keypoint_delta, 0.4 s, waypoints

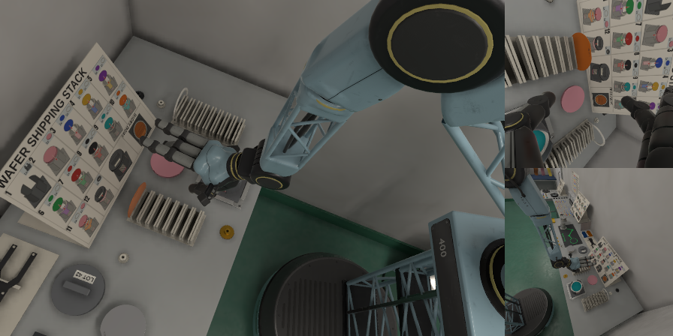R -19 841 395, -67 71 23, -60 -70 38, 112, tips 0 -69 176, 30 122 159, 0 66 178, -30 121 160. Camera 1008, 17 88 44, 98 -19 0

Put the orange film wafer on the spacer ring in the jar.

R425500465424451433581551573t500500499i500504496m500500500r500503497
